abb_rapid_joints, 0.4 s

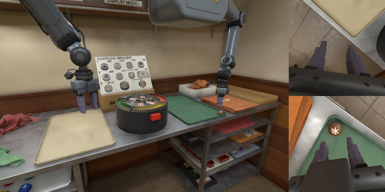R joints 27 80 -123 110 7 -29 -119, 22 -432 79, 0 0 -100, -52 86 0, 43. L joints 68 97 -124 133 -41 -32 -51, 150 400 217, 0 0 -100, 31 -95 0, 44. Torso joints 739. Base. Camera -453 550 448, 77 -56 -30, -59 -81 -1
T_ROB_R: MoveAbsJ [26.7,79.8,-123.5,109.8,7.2,-29.0,-119.0], vmax, fine, tool0;
T_ROB_R: g_MoveTo 42.8;
T_ROB_L: MoveAbsJ [68.1,96.5,-124.5,132.7,-41.1,-32.0,-51.4], vmax, fine, tool0;
T_ROB_L: g_MoveTo 43.5;
Set_torso [738.8];
Set_base [0.0,0.0,0.0];

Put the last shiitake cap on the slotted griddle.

T_ROB_R: MoveAbsJ [23.2,78.4,-120.6,107.1,7.6,-27.8,-117.6], vmax, fine, tool0;
Set_base [-0.1,0.2,0.0];
